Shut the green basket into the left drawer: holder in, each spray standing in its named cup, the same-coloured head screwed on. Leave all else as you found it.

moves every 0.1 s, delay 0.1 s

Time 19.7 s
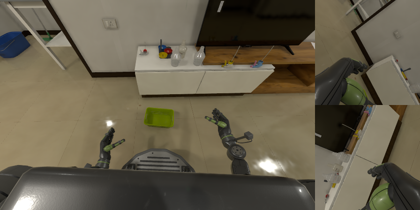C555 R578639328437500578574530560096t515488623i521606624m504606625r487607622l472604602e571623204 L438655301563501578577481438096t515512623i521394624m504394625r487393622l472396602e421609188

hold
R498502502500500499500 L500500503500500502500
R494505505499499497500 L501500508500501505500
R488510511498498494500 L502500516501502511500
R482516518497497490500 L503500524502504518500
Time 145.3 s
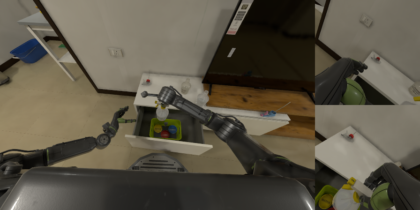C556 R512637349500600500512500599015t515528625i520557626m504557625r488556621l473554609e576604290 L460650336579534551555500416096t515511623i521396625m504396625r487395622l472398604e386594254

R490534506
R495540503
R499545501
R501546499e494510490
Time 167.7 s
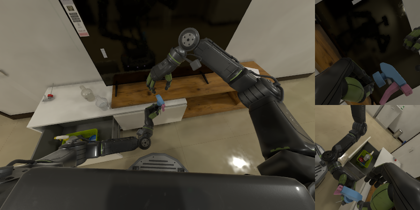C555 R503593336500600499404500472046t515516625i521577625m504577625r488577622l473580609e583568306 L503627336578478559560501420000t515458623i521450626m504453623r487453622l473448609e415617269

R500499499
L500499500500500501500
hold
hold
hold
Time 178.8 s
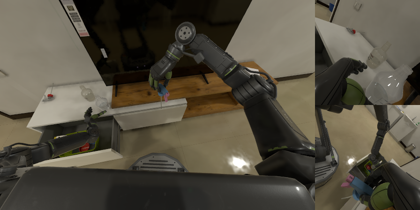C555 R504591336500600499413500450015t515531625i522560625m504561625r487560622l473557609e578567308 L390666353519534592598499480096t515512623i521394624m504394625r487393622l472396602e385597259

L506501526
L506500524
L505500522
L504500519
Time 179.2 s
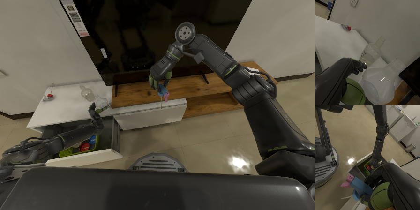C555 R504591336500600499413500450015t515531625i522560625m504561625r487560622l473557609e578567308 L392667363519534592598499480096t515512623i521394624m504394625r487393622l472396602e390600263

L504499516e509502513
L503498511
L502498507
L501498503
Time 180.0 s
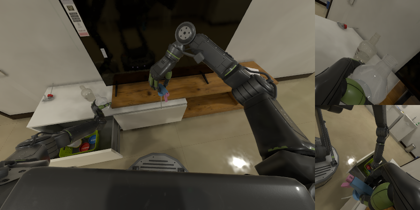C555 R504591336500600499413500450015t515531625i522560625m504561625r487560622l473557609e578567308 L394667370519534592598499480096t515511623i521396624m504395625r487395622l472396602e394602269

Li500508501m500505500
Lt500493500i500506500m500505500r500504500l500503502
Li500506500m500505500r500504500l500503502
Lt500494500i500500501m500505500r500504500l500503502
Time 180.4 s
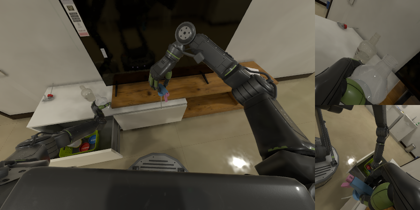C555 R504591336500600499413500450015t515531625i522560625m504561625r487560622l473557609e578567308 L394667370519534592598499480086t515504624i521405625m504401625r487400622l472400604e394602269

Lt500500501i500498500m500505500r500504500l500503502
Lm500505500r500505500l500504502
Lt500501500i500499500m500505500
Lt500501500i500499500m500505500r500505500l500505502
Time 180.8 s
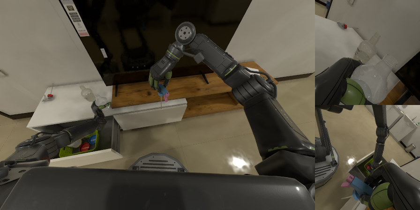C555 R504591336500600499413500450015t515531625i522560625m504561625r487560622l473557609e578567308 L394667370519534592598499480083t515504625i521404625m504407625r487406622l472405607e394602269

Lm500505500r500505500
Lt500496500i500503500m500501500
Lt501485502i500507501m500502500
Lt501476502i500511502m500504500l500501500
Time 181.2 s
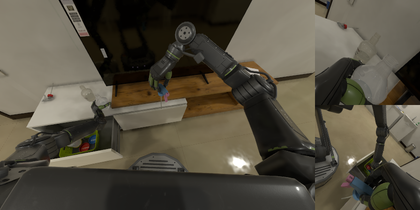C555 R504591336500600499413500450015t515531625i522560625m504561625r487560622l473557609e578567308 L394667370519534592598500480079t515502625i521405625m504410625r488411622l472409609e394602269

Lt501476501i500511502m500506500r500504500
L500496499i500512501m500509499l500501500
L500494497t500481500i500513501r500505500
L498490490500501501500r500505500
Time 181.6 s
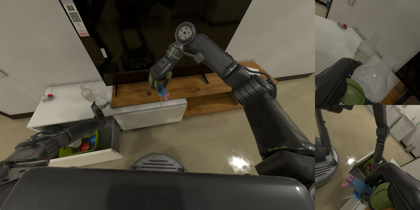C556 R504591336500600499413500450015t515531625i522560625m504561625r487560622l473557609e578567308 L394667369519534592598499480071t515496625i521409626m504411625r487412622l473410609e393601268

L496487482500502501500i500509501r500505500
L494487472500503500500
L493489464500505500500
L493491459501506500500
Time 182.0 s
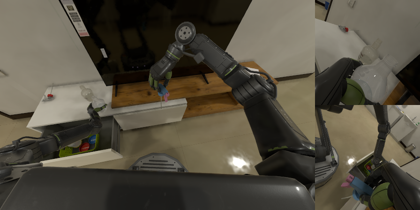C556 R504591336500600499413500450015t515531625i522560625m504561625r487560622l473557609e578567308 L392663360522535591597500476071t515496625i521409626m504412625r487412622l473410609e387597263

L496493458501508500500
L506495465500510500500e485482485
L518496475500511500500
L531497485500513500500
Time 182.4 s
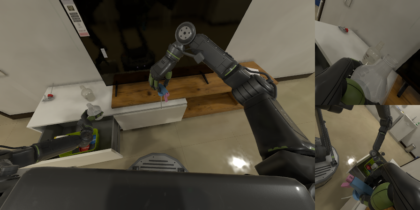C555 R504591336500600499413500450015t515531625i522560625m504561625r487560622l473557609e579567308 L393660344534535587593500464071t515496625i521409626m504412625r487412622l473410609e378589254

L542499492500514500500
L547499497501515500500
L549500497500516500500
L548499498500516500500
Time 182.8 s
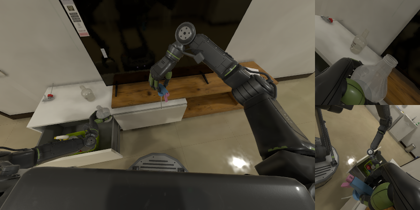C555 R504591336500600499413500450015t515531625i522560625m504561625r487560622l473557609e579567308 L412661341552534578583500445071t515496625i521409626m504412625r487412622l473410609e378589253

L549499498500516500500e506506509
Rt502521493i498484494r501498500 L549499498500515500500e507507511
L549499499500515500500e508508510
L549500498500515500500e510510510
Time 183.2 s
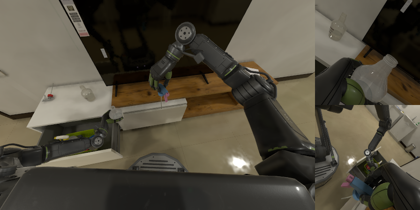C555 R504591336500600499413500450015t515531625i521560626m504560625r488560622l473557609e578567308 L434661340568535564569500427071t515496625i521409626m504412625r487412622l473410609e381592256

L549499498501515500500
L549499498500514500500
L550499498500514500500
L549499498500513500500
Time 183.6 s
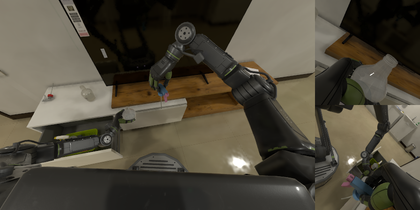C555 R504591336500600499413500450015t516531625i520560626m504560625r488560622l473557609e578567308 L456662339581534548551500414071t515496625i521409626m504412625r487412622l473410609e385597260

L549500498500513500500e517511516
L549500498500512500500e518511518
L550499498500512500500e520511517
L550499498500513500500e522511516
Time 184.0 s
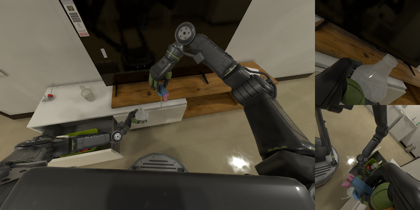C555 R504591336500600499413500450015t516531625i520560626m504560625r488560622l473557609e578567308 L480662337589534529531500405071t515496625i521409626m504412625r487412622l473410609e395603268

L550499499500513500500e524510517
L545500498500511500500e523509516
L538499498501509501500e520507514
L527499499500507501500e515504511
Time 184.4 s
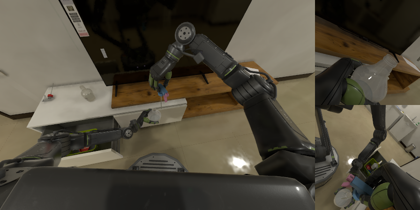C556 R504591336500600499413500450015t516531625i520560626m504560625r488560622l473557609e578567308 L498663336593534515516500401071t515496625i521409626m504412625r487412622l473410609e403606274

L516499499500504500500e510502507
L507499499500502500500
hold
hold
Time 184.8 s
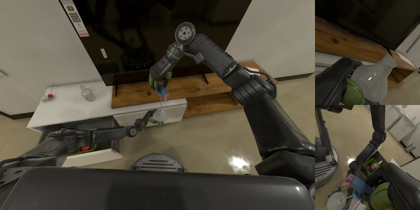C556 R504591336500600499413500450015t516531625i520560626m504560625r488560622l473557609e578567308 L505663336593534510510500401071t515496625i521409626m504412625r487412622l473410609e407607277

hold
R499499500500499500500
R498500502
R498501503500498501500
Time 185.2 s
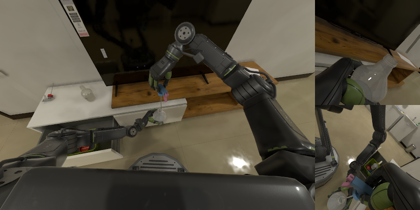C555 R503591336500600499414500449015t516531625i520560626m504560625r488560622l473557609e578567308 L505663336593534510511500401071t515496625i521409626m504412625r487412622l473410609e407607277

R498501503
R498503502 Lt499482500i499508500m501507500r501505500
R499506501500499500500
R500510500
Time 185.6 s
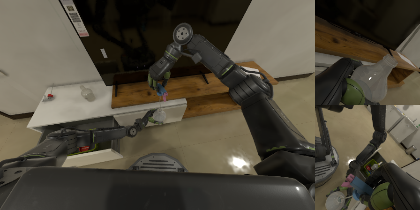C556 R502593338499600499415499448015t516531625i520560626m504560625r488560622l473557609e576567309 L505663336593534510511500401070t515496625i520410626m504412625r487412622l473410609e407607277

R500513499
R500518499
R501522498t501520493i500484494r499498499
R502525498
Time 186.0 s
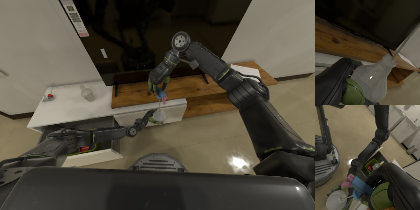C555 R502602338499600499415499447015t515531625i520560626m504560625r488560622l473557609e576572307 L505663336593534510511500401070t514496625i520410626m504412625r488412622l473410609e407607277

R502528497
R501528497e503512495
R501526497e503509496
R501524498
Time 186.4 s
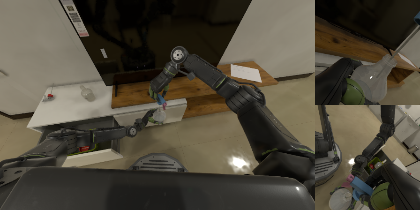C556 R503613337500600499415499447015t515531625i520560626m504560625r487560622l473557609e577576306 L505663336593534510511500401070t514496625i520410626m504412625r488412622l473410609e407607277

R501522499
R500518499
R500514499
R500509499
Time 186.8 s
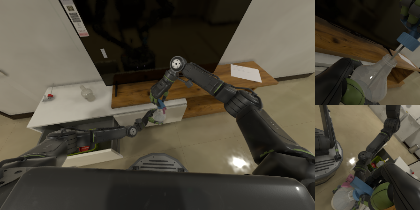C556 R503622337500600499415499447015t515531625i520560626m504560625r487560622l473557609e577581304 L505663336593534510511500401070t514496625i520410626m504412625r488412622l473410609e407607277

R500505499
hold
hold
hold
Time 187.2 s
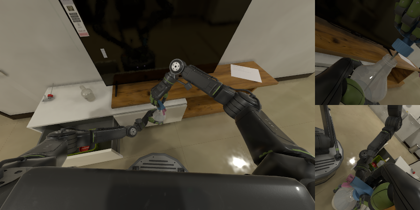C555 R503624337500600499415499447015t515531625i520560626m504560625r487560622l473557609e577582303 L505663336593534510511500401070t514496625i520410626m504412625r488412622l473410609e407607277

hold
R500499500t500524492i500483493m501495498 Lt501482500i501507501m500507500
R500501499t501526490i500481492
R500503499t501527490i499481492
R500504498500499501500r501497499
R500504498
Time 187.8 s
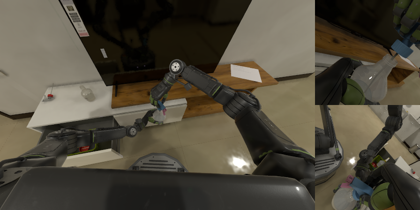C555 R503625337500600499415499447014t515531625i522559625m504560625r487561622l473557609e577582303 L505663336593534510511500401070t515496625i521410626m504412626r488412622l473410609e407607277

R499505498
R499505499
R500504499500499500500 Lt501479499i500511500m500508499r500503500l500501501
R501504499 Lt501478499l500503501
